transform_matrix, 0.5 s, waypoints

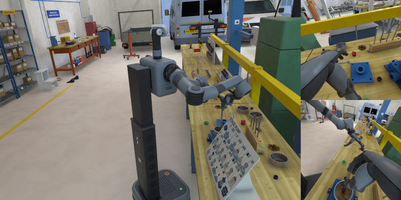R 332 -381 283, -32 27 -91, 64 77 0, 23, tips 17 27 124, 25 65 124, 6 67 125, -13 40 66. L 489 -123 172, -27 -35 -90, -90 42 11, 96, tips 17 37 106, 32 -130 106, 6 -131 107, -20 -131 104. Base. Camera -712 -1385 933, 41 83 -38, 88 -47 -7
right matrix: -0.695 0.642 -0.324 0.332 0.583 0.766 0.270 -0.381 0.421 -0.001 -0.907 0.283; gripper: 0.023; thumb: 0.017 0.027 0.124; index: 0.025 0.065 0.124; middle: 0.006 0.067 0.125; ring: -0.013 0.040 0.066
left matrix: -0.340 -0.901 -0.270 0.489 -0.837 0.420 -0.351 -0.123 0.429 0.106 -0.897 0.172; gripper: 0.096; thumb: 0.017 0.037 0.106; index: 0.032 -0.130 0.106; middle: 0.006 -0.131 0.107; ring: -0.020 -0.131 0.104
base: 0.000 0.000 0.000

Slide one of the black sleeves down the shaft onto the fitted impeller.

right matrix: -0.694 0.643 -0.324 0.332 0.584 0.766 0.269 -0.381 0.421 -0.002 -0.907 0.283; gripper: 0.025; thumb: 0.017 0.026 0.124; index: 0.026 0.070 0.125; middle: 0.006 0.068 0.124; ring: -0.013 0.040 0.067
left matrix: -0.340 -0.901 -0.270 0.488 -0.837 0.420 -0.351 -0.123 0.429 0.107 -0.897 0.172
base: 0.000 0.000 0.033
